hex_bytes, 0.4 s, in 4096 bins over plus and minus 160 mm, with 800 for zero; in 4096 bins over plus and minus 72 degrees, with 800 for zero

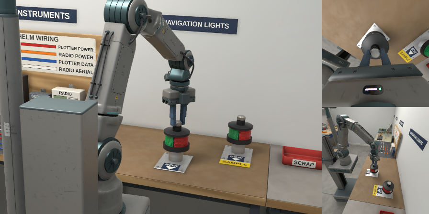R 78 451 1360, 1 100 0, 85 0 53, 29. Camera 601, 1 28 96, 100 -4 0

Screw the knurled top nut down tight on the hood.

8068098017FE8037FC9FD
